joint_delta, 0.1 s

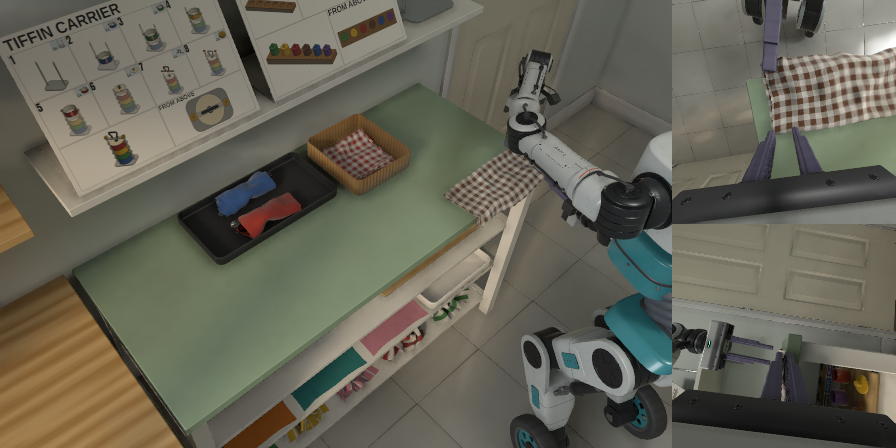R joints 46 10 -113 95 -47 -98 19, 471 23 782, 100 9 0, 0 0 -100, 7. L joints 82 5 -79 48 76 -95 62, 589 73 824, -2 5 -100, -34 94 5, 31. Torso joints 291. Base. Camera -494 1046 1942, 63 -24 -74, -35 -94 0

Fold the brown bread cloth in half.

R500500500500500500500498 L491486497484494511499500 B500500500
